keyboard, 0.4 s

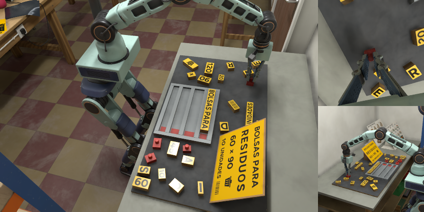R 369 813 862, 0 100 0, -93 0 36, 14. Base. Camera 869, -6 75 66, 100 8 0

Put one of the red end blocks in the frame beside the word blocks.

> a27 r32 s32 q1 x6
